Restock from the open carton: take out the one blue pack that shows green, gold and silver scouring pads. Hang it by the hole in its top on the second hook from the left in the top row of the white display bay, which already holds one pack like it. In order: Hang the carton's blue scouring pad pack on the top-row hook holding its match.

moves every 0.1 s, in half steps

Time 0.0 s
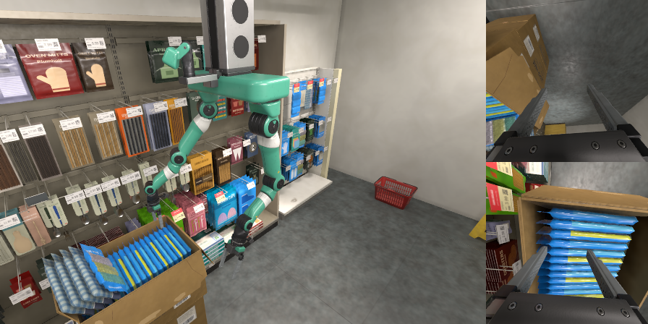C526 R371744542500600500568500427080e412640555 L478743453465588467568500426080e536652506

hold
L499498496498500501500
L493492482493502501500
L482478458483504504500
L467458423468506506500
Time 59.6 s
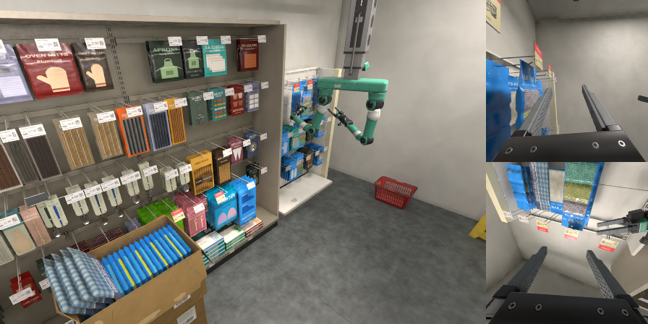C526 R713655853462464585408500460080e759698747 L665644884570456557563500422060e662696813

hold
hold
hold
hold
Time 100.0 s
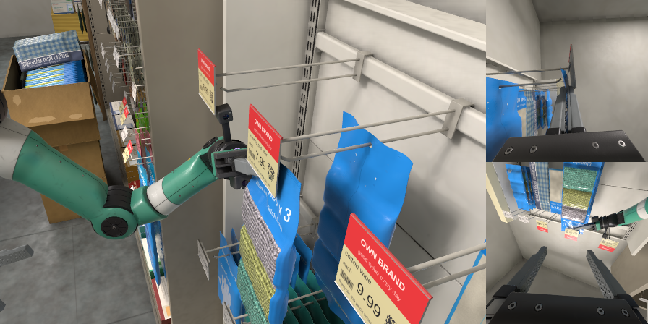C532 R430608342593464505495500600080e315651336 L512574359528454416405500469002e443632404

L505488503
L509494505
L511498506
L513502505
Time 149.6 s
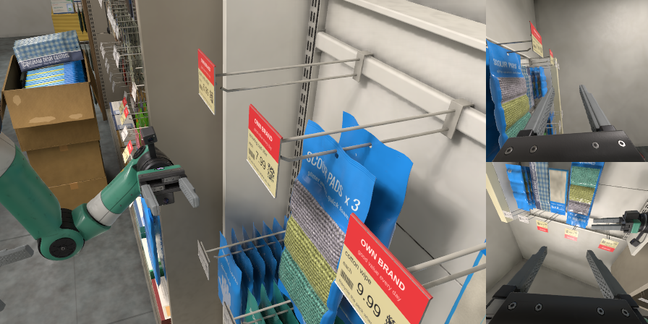C532 R430608342593464505495500600080e315651336 L480601371536472411407499463050e412648404

hold
hold
hold
hold
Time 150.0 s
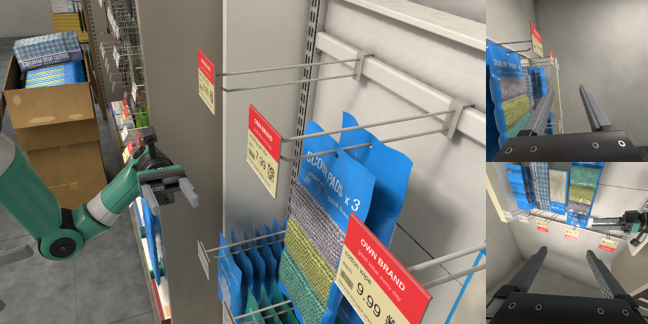C532 R430608342593464505495500600080e315651336 L480601371536472411407499463050e412648404

hold
hold
hold
hold
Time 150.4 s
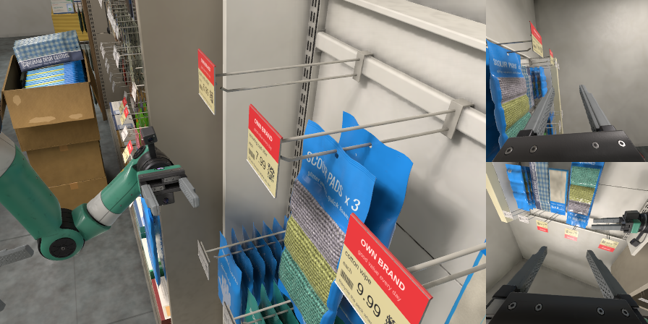C532 R430608342593464505495500600080e315651336 L480601371536472411407499463050e412648404

done
